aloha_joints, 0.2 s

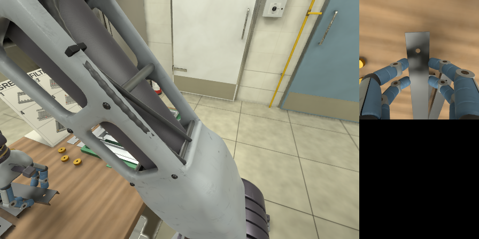R joints -27 28 109 1 43 -95, 749 237 84, -1 1 -100, -52 85 1, 30, tips 19 -24 146, 18 23 146, -18 23 146, -18 -23 146. Torso joints 392. Base. Camera 277 126 535, 53 -58 -62, -74 -67 0
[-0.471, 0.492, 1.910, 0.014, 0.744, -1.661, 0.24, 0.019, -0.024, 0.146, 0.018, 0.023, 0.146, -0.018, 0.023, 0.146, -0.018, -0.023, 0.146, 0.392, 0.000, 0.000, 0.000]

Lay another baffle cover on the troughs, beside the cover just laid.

[-0.349, 0.445, 1.990, 0.009, 0.709, -1.750, 0.12, 0.019, -0.009, 0.141, 0.018, 0.001, 0.138, -0.018, 0.001, 0.138, -0.018, -0.002, 0.138, 0.392, 0.000, 0.000, 0.000]
